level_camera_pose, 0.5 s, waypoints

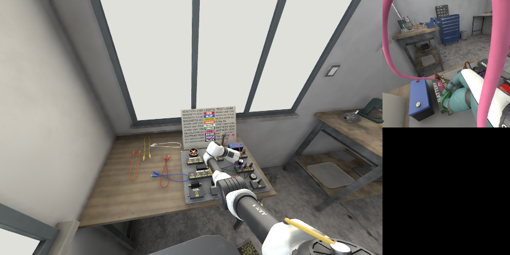R 302 682 577, 35 72 60, 86 0 -50, 0, tips 15 38 124, 16 57 125, 6 44 75, -10 40 66, -21 39 59. Base. Camera 740, 0 62 78, 100 -1 0
R576671394535572560586500450000t500500500i500500500m500500500r500500500l500500500 B500500500

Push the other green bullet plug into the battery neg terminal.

R576671394535572560586500450011t499491500i499507500
